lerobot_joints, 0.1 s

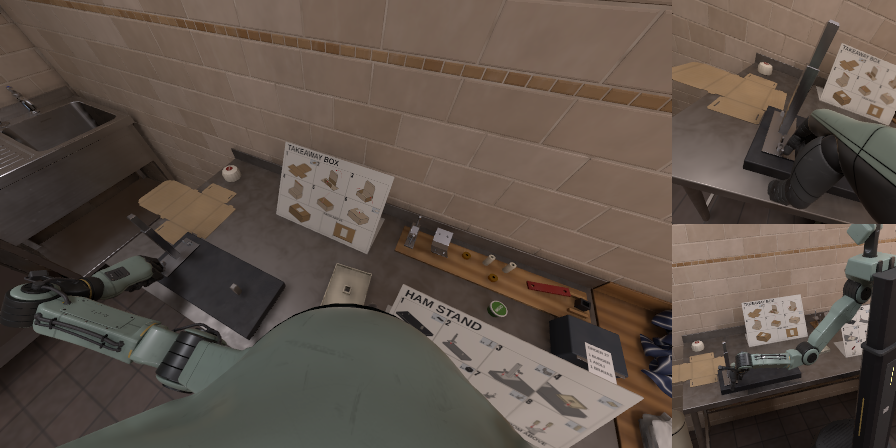R joints -81 43 66 -42 -105 104, 334 634 71, 15 23 -96, 85 -52 1, 29, tips 19 25 148, 19 93 150, 8 52 90, -13 49 80. Torso joints 621. Base. Head 6 53. Camera 104 7 743, 60 6 -80, 10 -100 0
{"j1.pos": -80.5, "j2.pos": 42.6, "j3.pos": 65.9, "j4.pos": -42.0, "j5.pos": -105.4, "j6.pos": 104.2, "grip.pos": 25, "thumb_x.pos": 19.0, "thumb_y.pos": 24.5, "thumb_z.pos": 148.5, "index_x.pos": 18.5, "index_y.pos": 92.9, "index_z.pos": 149.8, "middle_x.pos": 8.2, "middle_y.pos": 52.2, "middle_z.pos": 89.5, "ring_x.pos": -13.3, "ring_y.pos": 48.7, "ring_z.pos": 79.7, "t1.pos": 621.1, "forward.pos": 0.0, "left.pos": 0.0, "turn_left.pos": 0.0, "pan.pos": 5.7, "tilt.pos": 53.0}

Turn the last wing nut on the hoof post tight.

{"j1.pos": -80.1, "j2.pos": 45.4, "j3.pos": 60.6, "j4.pos": -41.3, "j5.pos": -102.9, "j6.pos": 105.7, "grip.pos": 22, "thumb_x.pos": 19.2, "thumb_y.pos": 23.7, "thumb_z.pos": 148.5, "index_x.pos": 19.5, "index_y.pos": 85.6, "index_z.pos": 149.9, "middle_x.pos": 8.2, "middle_y.pos": 52.2, "middle_z.pos": 89.6, "ring_x.pos": -13.3, "ring_y.pos": 48.7, "ring_z.pos": 79.8, "t1.pos": 621.0, "forward.pos": -0.1, "left.pos": 0.0, "turn_left.pos": 0.0, "pan.pos": 5.7, "tilt.pos": 53.0}
